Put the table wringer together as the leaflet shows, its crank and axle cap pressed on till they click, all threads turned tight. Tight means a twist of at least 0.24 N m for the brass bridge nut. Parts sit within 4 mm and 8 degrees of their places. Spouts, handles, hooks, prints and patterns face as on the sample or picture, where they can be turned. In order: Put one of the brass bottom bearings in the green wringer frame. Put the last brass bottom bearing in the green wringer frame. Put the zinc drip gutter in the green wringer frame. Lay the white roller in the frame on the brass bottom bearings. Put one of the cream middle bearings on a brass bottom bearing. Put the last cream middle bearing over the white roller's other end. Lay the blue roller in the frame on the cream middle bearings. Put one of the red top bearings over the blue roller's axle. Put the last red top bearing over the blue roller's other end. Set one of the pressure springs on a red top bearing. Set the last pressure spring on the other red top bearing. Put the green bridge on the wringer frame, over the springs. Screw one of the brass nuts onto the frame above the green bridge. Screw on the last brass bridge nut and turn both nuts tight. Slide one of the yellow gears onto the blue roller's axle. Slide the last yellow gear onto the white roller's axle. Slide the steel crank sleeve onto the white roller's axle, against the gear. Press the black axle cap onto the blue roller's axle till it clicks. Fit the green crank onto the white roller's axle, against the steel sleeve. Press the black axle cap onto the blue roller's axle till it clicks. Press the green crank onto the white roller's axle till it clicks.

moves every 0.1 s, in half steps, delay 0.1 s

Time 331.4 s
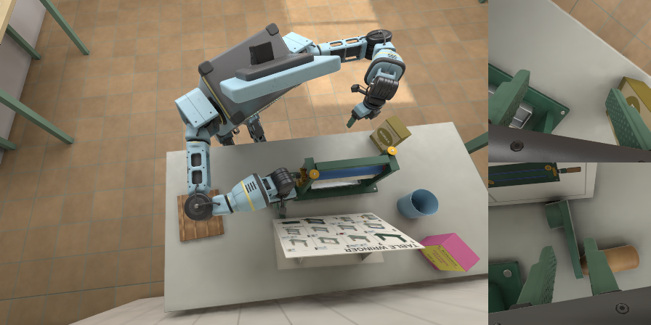C568 R531761305504598479402499480030e455713294 L615724388500600500588500547080e633690460

hold
hold
R500518497
R500538494501498499500
R500544492
R501536490
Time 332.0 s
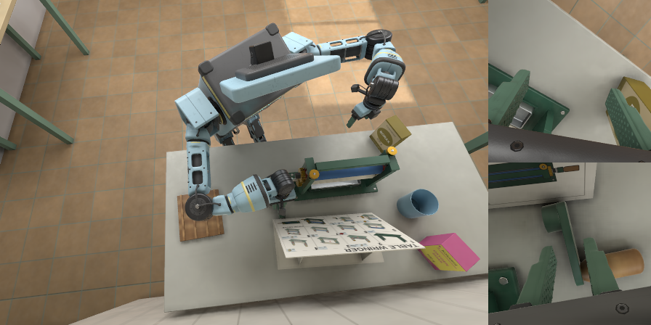C568 R530766305504598479402500479030e454716294 L615724388500600500588500547080e633690460

R503528494
R501518499
R500508500
hold
hold
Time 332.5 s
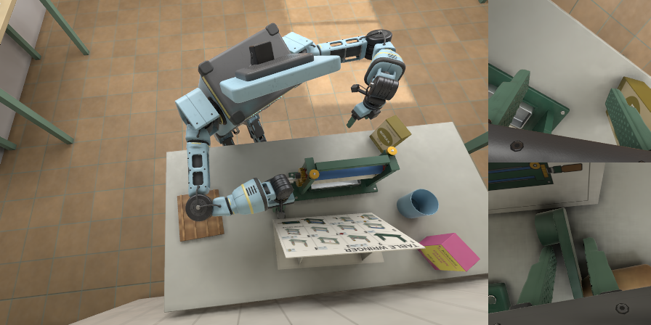C568 R531772304504598480402500479030e454718295 L615724388500600500588500547080e633690460

R501500499500500500470
hold
hold
hold
hold
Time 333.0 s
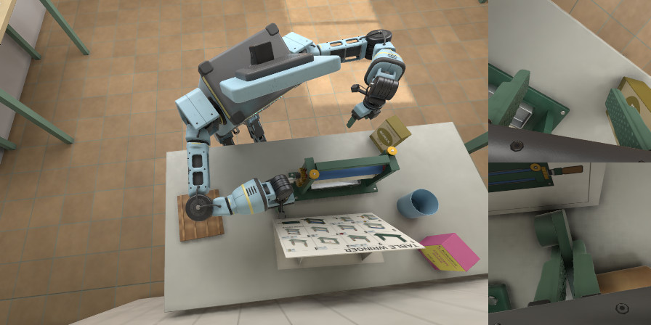C568 R531772303504598480402500479009e454718295 L615724388500600500588500547080e633690460

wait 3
R499480504501500501500
R499458510
R499436530e510464495
R496424551500502500500
R491428568494506497500
